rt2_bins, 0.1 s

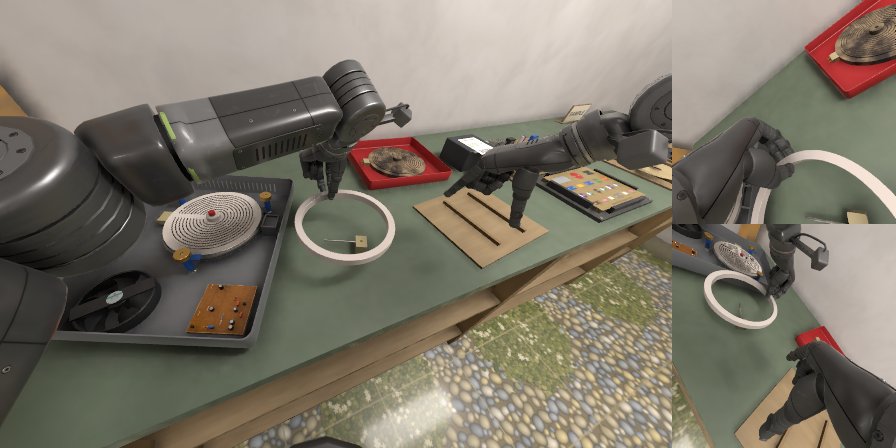R 492 -354 137, 0 0 -100, 79 61 0, 71, tips 15 -12 123, 16 105 124, 6 43 75, -10 40 66, -22 39 59. L 628 -100 91, -8 -2 -100, -97 -22 9, 6, tips 14 -37 124, 24 -58 126, 6 -58 125, -10 -40 59, -21 -39 53. Base. Head -12 28. Camera 237 -21 386, 69 -18 -70, -19 -98 6

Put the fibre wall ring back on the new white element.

0 128 128 128 128 128 128 65 128 128 128 128 128 128 128 128 128 128 128 128 128 128 128 128 128 132 128 128 128 255 128 128 128 128 128 128 128 128 128 128 128 128 128 128 128 128 128 128 128 128
